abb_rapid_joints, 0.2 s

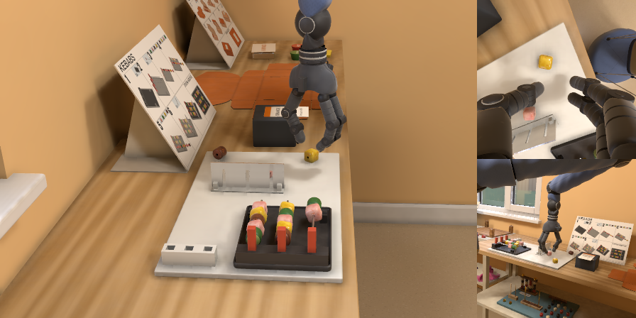R joints 110 34 -117 125 -68 5 10, 608 -129 90, 0 1 -100, -98 21 0, 40, tips 0 -32 176, 15 31 178, -15 31 178. Torso joints 712. Base. Camera 147 1182 651, 41 -82 -40, -90 -43 -4
MoveAbsJ [109.6,34.0,-116.5,125.0,-68.2,4.6,10.0], vmax, fine, tool0;
g_MoveTo 40.0;
Set_thumb [0.0,-31.9,176.5];
Set_index [15.2,30.6,178.0];
Set_middle [-15.2,30.6,178.4];
Set_torso [711.9];
Set_base [0.0,0.0,0.0];

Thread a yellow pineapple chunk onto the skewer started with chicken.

MoveAbsJ [109.2,37.0,-117.7,123.8,-68.7,3.8,10.5], vmax, fine, tool0;
g_MoveTo 40.2;
Set_thumb [0.0,-31.7,176.4];
Set_index [15.2,30.8,177.9];
Set_middle [-15.2,30.8,178.3];
